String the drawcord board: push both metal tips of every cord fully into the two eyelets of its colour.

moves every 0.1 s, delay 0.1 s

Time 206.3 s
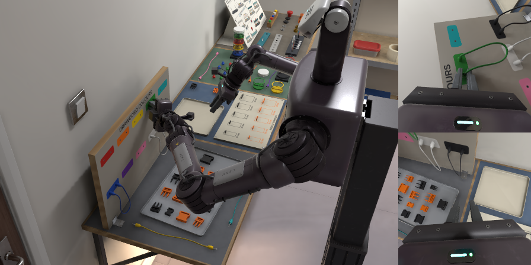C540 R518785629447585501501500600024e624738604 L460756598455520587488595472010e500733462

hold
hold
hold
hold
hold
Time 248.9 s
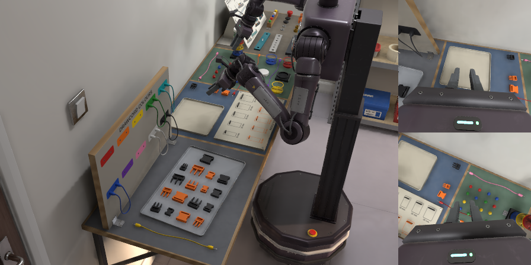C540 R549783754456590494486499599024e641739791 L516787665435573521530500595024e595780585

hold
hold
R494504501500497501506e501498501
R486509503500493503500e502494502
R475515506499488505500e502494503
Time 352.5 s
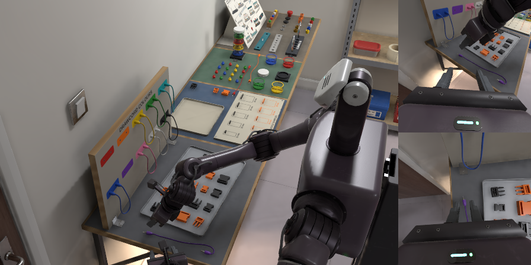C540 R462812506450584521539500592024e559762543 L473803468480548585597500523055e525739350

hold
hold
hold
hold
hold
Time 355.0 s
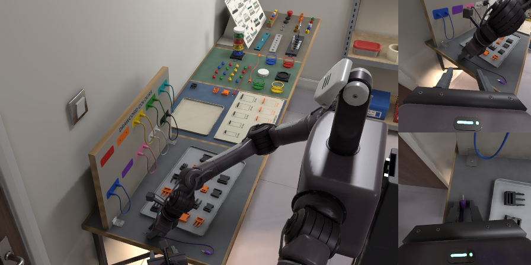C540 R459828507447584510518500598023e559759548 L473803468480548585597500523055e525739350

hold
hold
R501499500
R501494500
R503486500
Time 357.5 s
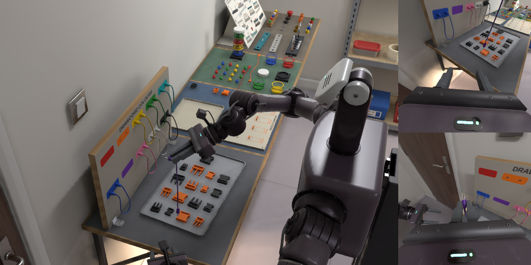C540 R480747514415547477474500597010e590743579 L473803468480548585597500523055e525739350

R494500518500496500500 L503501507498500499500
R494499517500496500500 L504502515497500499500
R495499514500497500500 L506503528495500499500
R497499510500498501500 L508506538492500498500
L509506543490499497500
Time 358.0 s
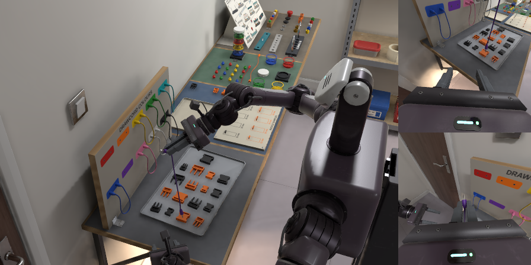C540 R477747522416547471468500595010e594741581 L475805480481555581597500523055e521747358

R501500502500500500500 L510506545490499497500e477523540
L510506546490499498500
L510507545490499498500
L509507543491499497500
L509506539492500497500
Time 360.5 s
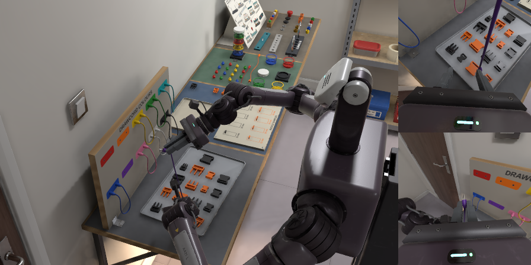C540 R477747522417547471468500595010e594741581 L482811514483575564597500526055e507760395

hold
hold
hold
hold
hold
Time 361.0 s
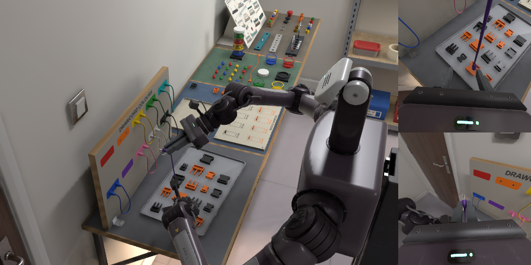C540 R477747522417547471468500595010e594741581 L482811514483575564597500525055e507760395

hold
hold
hold
hold
hold
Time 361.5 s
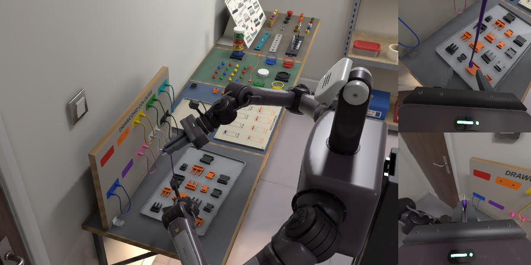C540 R477747522417547471468500595010e594741581 L482811514483575564597500525055e507760395

hold
hold
hold
hold
hold
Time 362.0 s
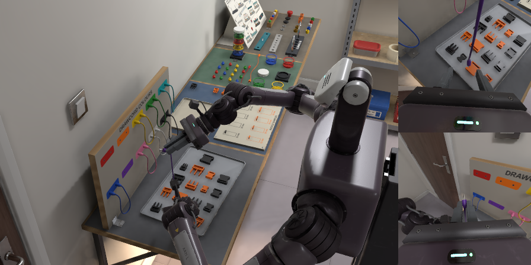C540 R477747522417547471468500595010e594741581 L482811514483575564597500525055e507760395

hold
hold
hold
hold
hold
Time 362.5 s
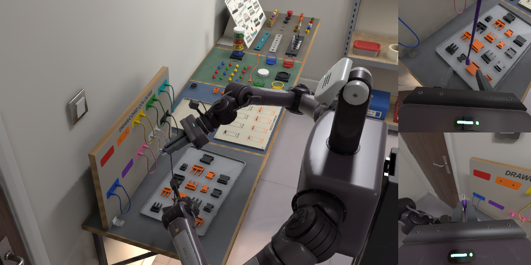C540 R477747522417547471468500595010e594741581 L482811514483575564597500525055e507760395

hold
hold
hold
hold
hold
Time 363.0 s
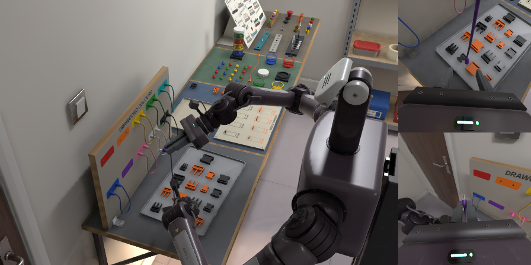C540 R477747522417547471468500595010e594741581 L482811514483575564597500525055e507760395

hold
hold
L500499503500500500470
L499500507
L498501512
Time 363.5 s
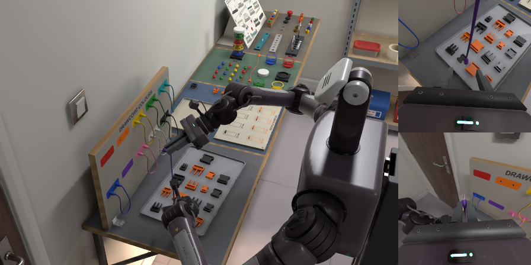C540 R477747522417547471468500595010e594741581 L482811516484575564597500525055e507760396

L497502515501500500500
L498502516
L498502513
L497502511
L498502510
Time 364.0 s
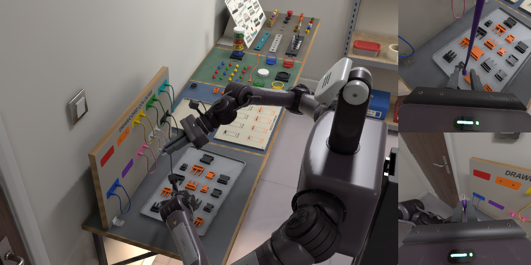C540 R477747522417547471468500595010e593741581 L480812524484575564597499525025e507761404

L499501507
L499500504500500501474
hold
L501500499500500500500
hold
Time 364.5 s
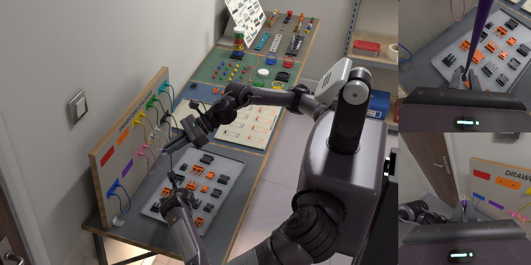C540 R477747522417547471468500595010e594741581 L480813527483575564597500525010e506761407

hold
hold
R501500499 L500499499
R500503501500501499500 L497497497500503503500
R498507503500503497500 L493495494501507507500
R494512506500505496500 L488493489501511512500
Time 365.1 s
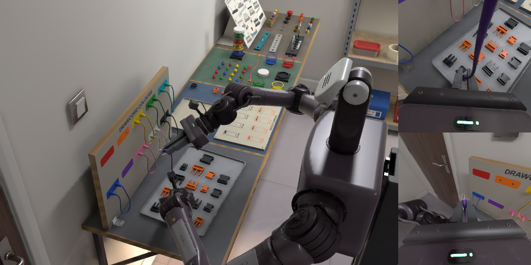C540 R476749524417549473470501595010e593742580 L478812526483574565598505520010e506760405

R492516509500507494500 L482491486501515516500e491486484
R491519511500508493500 L480490484500517519500e490483482
R491520512499509493500 L479489484500517521500
R491521513499509493500 L479489484500517521500
R491521513499509493500 L479488484500517522500
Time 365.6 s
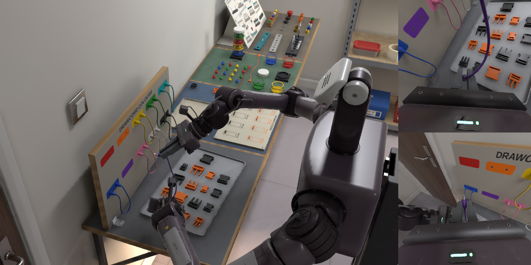C540 R471760530420558484485506599010e587744578 L467807518479566572591539491010e502752395

R491522513499509492500 L480489485500516523500
R491522513499510492500e484500494 L481489489499516523500
R490524515499511492500 L483490495499515523500
R489526517498512491500 L485489501499514523500
R488528518497512491500 L488489506498514524500
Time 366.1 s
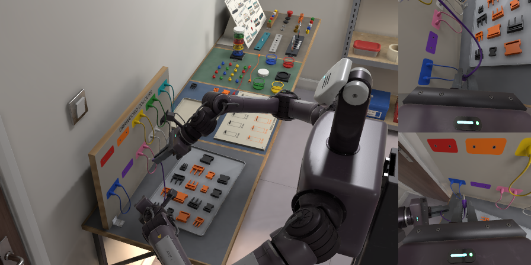C540 R465774539429570497506510599010e579745575 L457802514474556578560573467010e500747389

R488529518497513491500 L488488509498514525500
R489530518497514491500 L489489510498513525500
R488528517497513491500 L489488509498512525500
R486524516498511492500 L489489508497511525500
R485519514498509494500 L489489509497511526500
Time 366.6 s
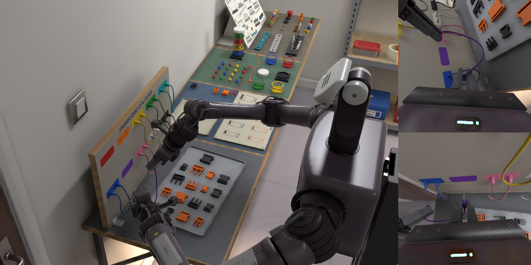C540 R458790549443581508531513594010e568746567 L450796520470546583510589455010e497744393

R483511511499506496500 L489489509497510525500
R482504509 L490489508497509523500e494491511
R486500506500501500500 L493492505497507517500
R492498504 L497494503498504511500
R497498502 L500497502499502506500
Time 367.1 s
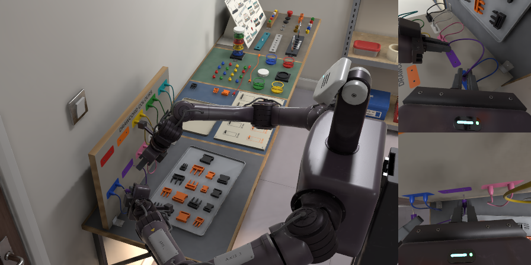C540 R449793554446584510537513592010e561744563 L445791524467538586471583452010e495740396

hold
hold
hold
hold
L501499499
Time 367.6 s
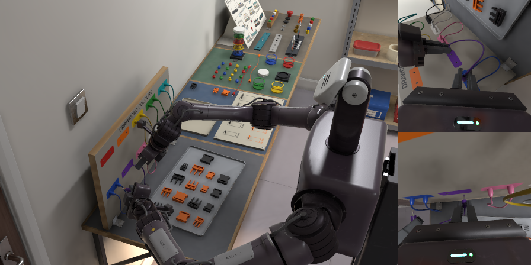C540 R449793554446584510537513592010e561744563 L445791524467538586469582452010e495740397

hold
hold
hold
R500499499
R499498500
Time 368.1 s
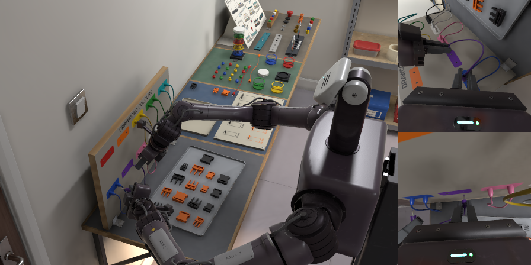C540 R449793554446584510537513592010e561744563 L445791524467538586469582452010e495740397

R498498500
R498499500
R497499500
R497499501
R496499502
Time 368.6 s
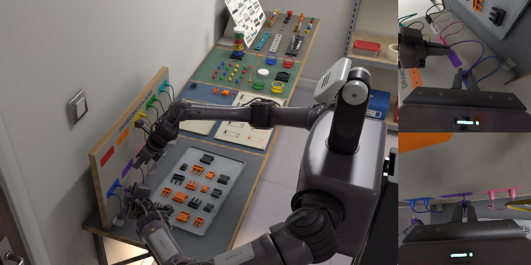C540 R447793555446584510537512592010e559743561 L445791524467538586469582452010e495740397

R495499501
R495498501
R494498502
R494498502
R494498502
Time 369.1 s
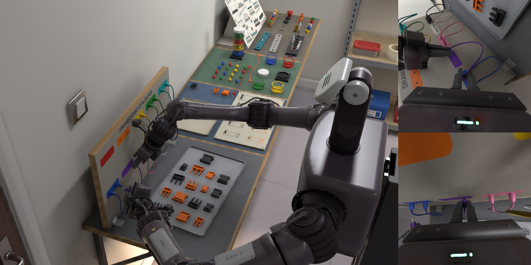C540 R445793556447584510537512592010e557742560 L445791524467538586469582452010e495740397

R493498502
R492498502
R491498503
R490499503
R492499503
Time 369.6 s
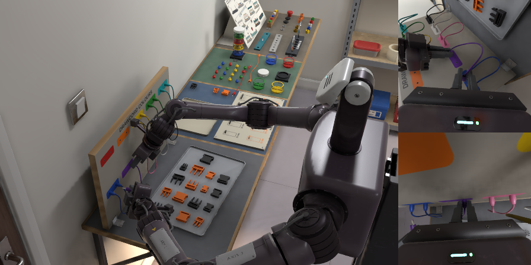C540 R444793556448585510537512592010e555741559 L445791524467538586469582452010e495740397

R492498503
R494498502
R497498501
hold
R498498500
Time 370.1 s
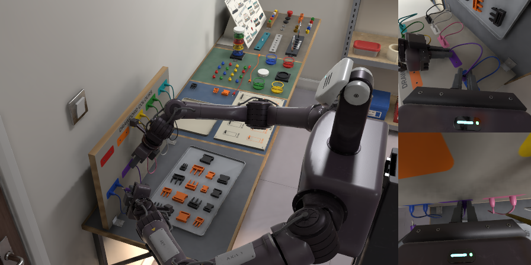C540 R443793556447584510537512592010e555741559 L445791524467538586469582452010e495740397

hold
hold
hold
hold
hold
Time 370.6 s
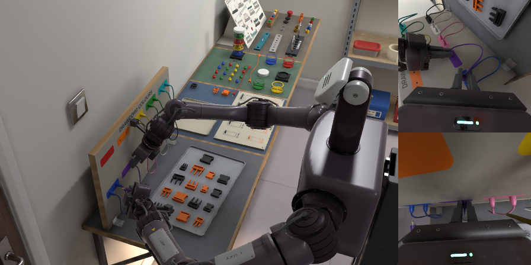C540 R443793556447584510537512592010e555741559 L445791524467538586469582452010e495740397

R499498500
R500498499
R501498499
hold
hold
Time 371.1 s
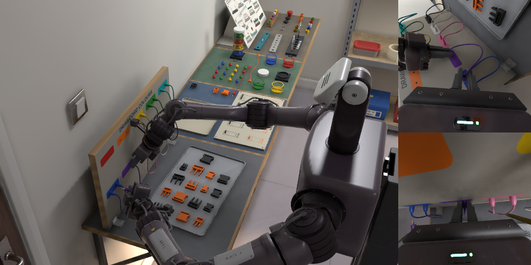C540 R443793556447584510537513592010e556741560 L444791524467538586469582452010e495740397

R501498499500500501514
hold
hold
hold
hold
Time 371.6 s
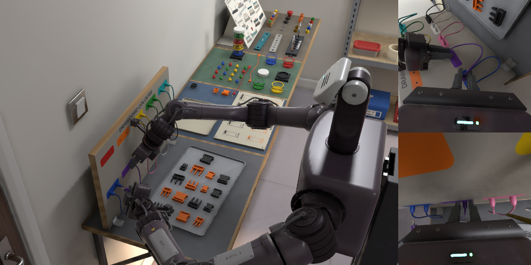C540 R443793556446583510537513592024e556742560 L445791524467538586469582452010e495740396

hold
R504498499
R507495498
R513491496499500500500 L502499499500501500500
R521488494498500501500e512502511 L505498498500503500500
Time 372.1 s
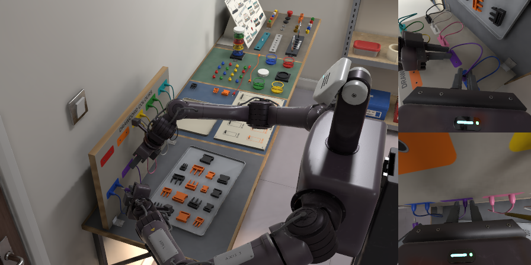C540 R446791555446584510537513592024e558742561 L445791524467538587469582452010e495740396

R526489491495500504500 L508497496500507500500
R530494489491501506500 L512497495500511500500
R528499489489501506500 L514497494500514500500
R520502491490500505500 L514497493500515500500
R512502494493500503500 L512498494500513500500
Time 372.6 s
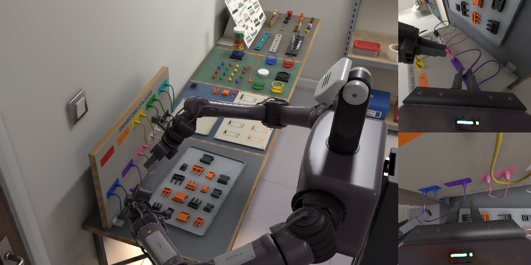C540 R459788550438578498536530588024e574749569 L451790521486538591460582460010e494737394

L509498495500509500500
L505498497500505500500
hold
hold
hold
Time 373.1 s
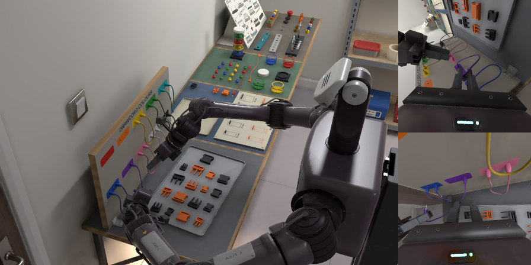C540 R460789549437578496536533587024e576750570 L453790520494538592456582464010e494736393

hold
hold
hold
hold
L502500500
R505500501501499500500
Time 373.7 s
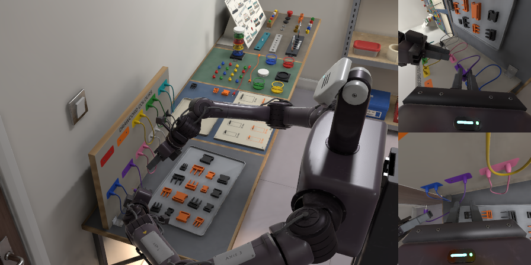C540 R460789549437578496536533587024e576750570 L453790520494538592456582463010e494736393

R510501505502497499500
R518503510505494498500
R528504516507492496500
R534505520508490495500 L501499502500499500500
R537505523509488495500 L500500507501496499500
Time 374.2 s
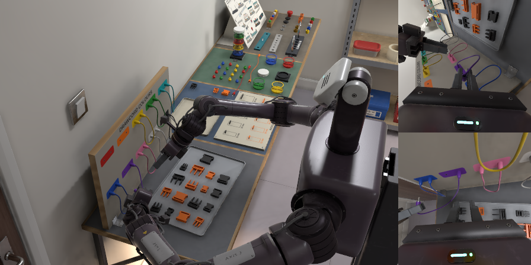C540 R470791555441581497528524593024e584748575 L453790520494538592457582463010e494736394

R539507523509487494500 L500502515501493497500
R539507523509487494500 L500504524501490496500
R537506522509488495500 L499505530502487496500
R536506521508488495500e522486510 L498505532502485496500
R530505517506490495500e517487508 L498505531502485496500
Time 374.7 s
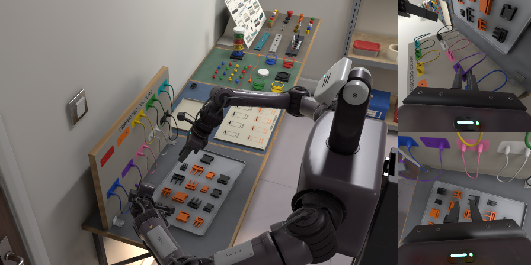C540 R491794567451587498506506600024e599741582 L452792532480536591469586459010e495743404

R521503512504493496500 L496504529503486496500
R512502506502496498500 L493504523502490496500
L488502516501494498500
R501499499 L487501509501496499500
L491499504
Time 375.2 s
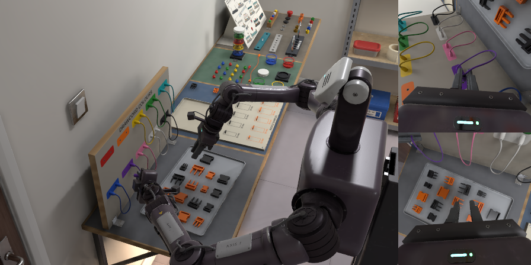C540 R498796572455589498497501600024e603738583 L448795546466535587482588457010e498747418

L495499501
hold
hold
hold
hold
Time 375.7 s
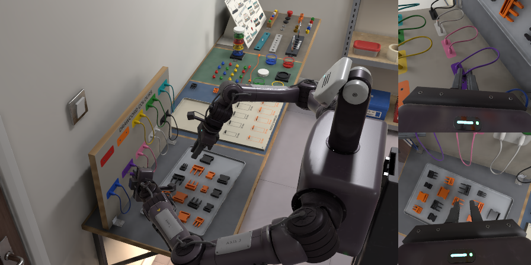C540 R498796572455589498497501600024e603738583 L446795547465535587483589457010e498747419

hold
L500499497
hold
hold
hold
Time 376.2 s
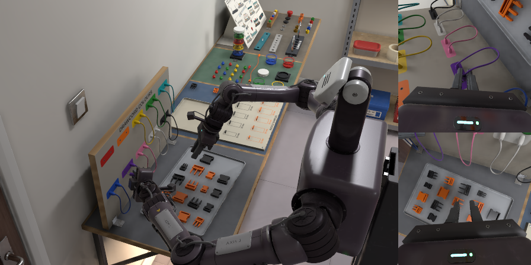C540 R498796572455589498497501600024e603738583 L446795547465535587483589457010e498747419

hold
hold
hold
hold
hold
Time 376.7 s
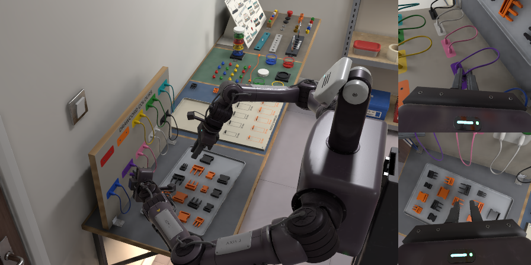C540 R498796572455589498497501600024e603738583 L446795547465535587483589457010e498747419

hold
hold
hold
hold
hold
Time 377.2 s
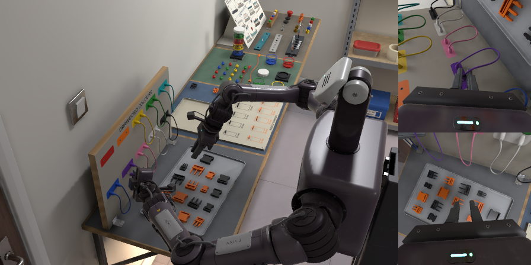C540 R498796572455589498497501600024e603738583 L446795547465535587483589457010e498747419

L500498499
L499498499
L498498499500501501500
L498498500
L498498500500500500500
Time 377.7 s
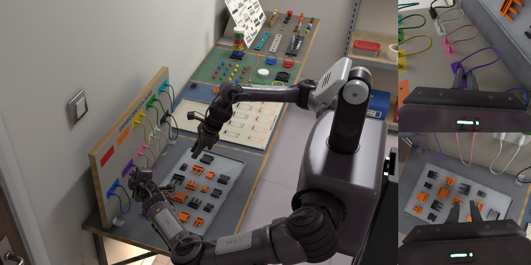C540 R498796572455589498497501600024e603738583 L445795547465535587482589457010e498747420

L498499499
L498499499
L499498499
L498498499
L497499499
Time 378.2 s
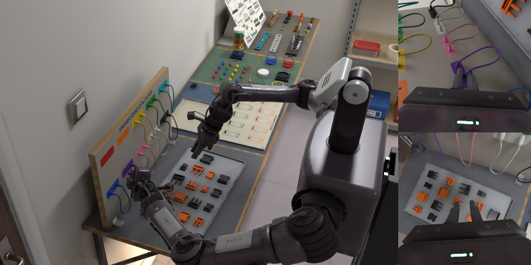C540 R499796572455589498497501600024e603738583 L444795548465535587482589457010e498746421

L497499499
L496499499
hold
L496499499
hold
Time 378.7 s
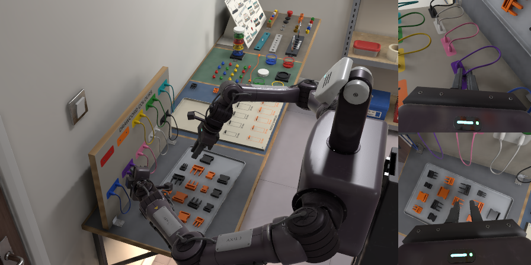C540 R499796572455589498497501600024e603738583 L443795548466535587482589457010e498746422

hold
hold
L495499499
L493499500
L491499500
L490499501
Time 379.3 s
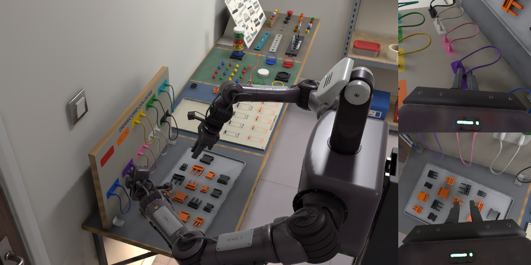C540 R499796572455589498497500600024e603738583 L443795548466536587482589457010e498746423

L488498501
L487498502
L486498502
L486498502
L487498501
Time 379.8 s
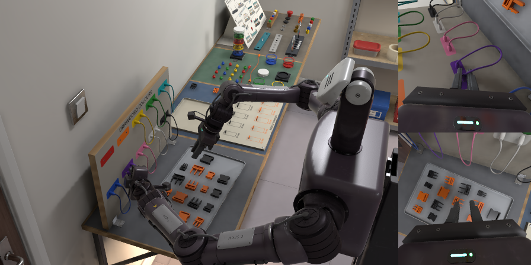C540 R499796572455589498497500600024e602739583 L442795549467536587483589457011e499746425

L487498501
L486498501
L486498501
hold
L490497499
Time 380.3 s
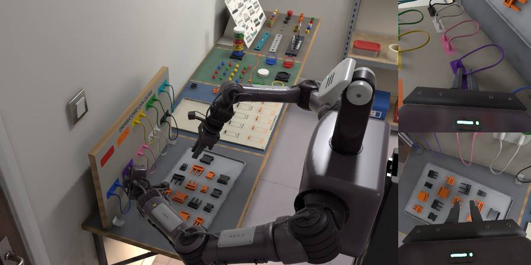C540 R499796572455589498497500600024e602739583 L441795550467536587482589457010e499746426

L491497499
L492497499
hold
hold
hold
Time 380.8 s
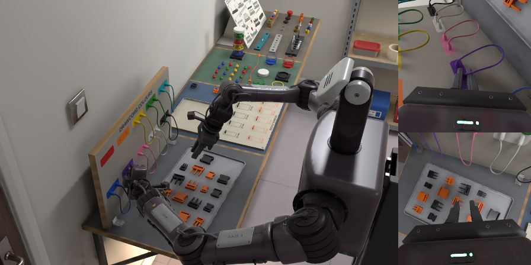C540 R499796572455589498497501600024e602739583 L441795550467536587483588457010e498746425

hold
L491497498
hold
L490496497
L489495496
L489495495
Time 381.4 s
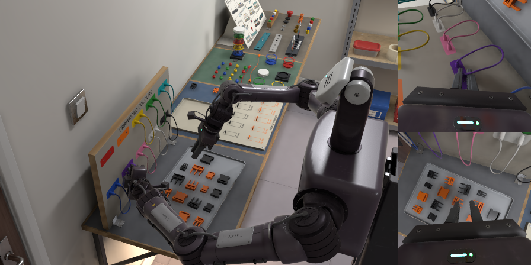C540 R499796572455589498497501600024e603739583 L441795550467536587483588457010e498746425

L488495495
R500499498 L489495495
hold
hold
hold
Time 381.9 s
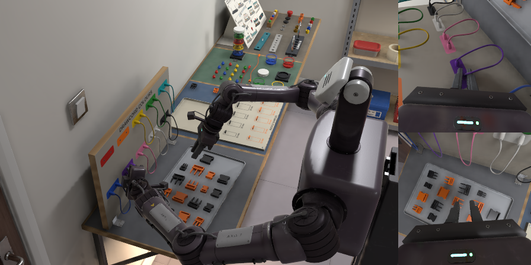C540 R499796572455589498497501600024e603738583 L440795549467536587482588457010e498745425

hold
hold
hold
hold
hold
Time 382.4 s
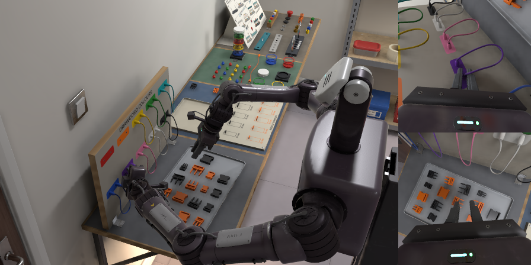C540 R499796572455589498497501600024e603738583 L440795549467536587482588457010e498745425

hold
hold
hold
hold
hold
